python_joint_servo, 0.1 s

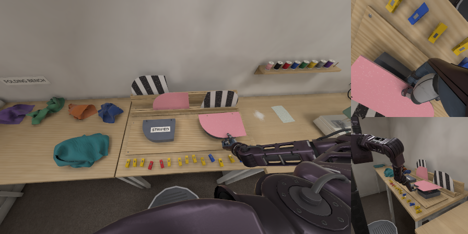R joints 59 81 -124 120 -23 -47 -58, 362 -368 85, 97 -18 -17, -16 8 -98, 0, tips 12 33 104, 20 42 105, 6 44 105, -9 36 47, -18 36 43. Torso joints 768. Base. Head -12 53. Camera 122 -19 673, 58 -12 -80, -21 -98 0
arm.servo_j([1.035, 1.419, -2.161, 2.095, -0.397, -0.822, -1.005])
arm.gripper.move(0.000)
arm.move_thumb(0.012, 0.033, 0.104)
arm.move_index(0.020, 0.042, 0.105)
arm.move_middle(0.006, 0.044, 0.105)
arm.move_ring(-0.009, 0.036, 0.047)
arm.move_little(-0.018, 0.036, 0.043)
torso.move(0.768)
base.move(0.000, 0.000, 0.000)
head.move(-0.208, 0.930)

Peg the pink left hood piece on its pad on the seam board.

arm.servo_j([1.037, 1.415, -2.159, 2.089, -0.393, -0.818, -1.004])
arm.move_thumb(0.019, 0.067, 0.083)
arm.move_index(0.013, 0.020, 0.092)
arm.move_middle(0.003, 0.028, 0.095)
head.move(-0.206, 0.930)
